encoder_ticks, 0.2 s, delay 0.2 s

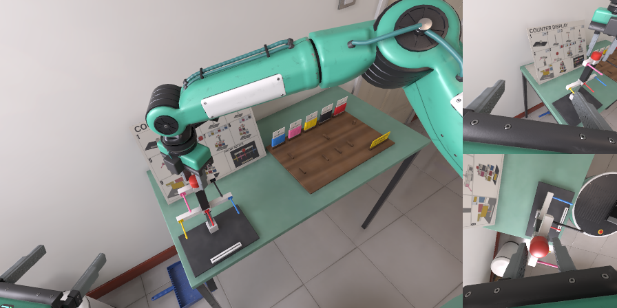R joints 122 -6 -114 73 129 -77 128, 565 145 1057, 0 0 -100, -86 -51 0, 41. L joints 7 46 38 132 -97 83 -12, 479 410 1100, 79 -46 -40, -53 -84 -9, 110. Torso joints 576. Base. Camera 196 164 1515, 64 -21 -74, -42 -90 -11
3434,1978,755,2883,3515,1175,3501,41,2127,2577,2476,3546,944,2991,1913,110,576,0,0,2048

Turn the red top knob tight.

3377,2000,837,2883,3425,1120,2944,41,2127,2577,2477,3546,944,2991,1913,110,576,0,0,2048
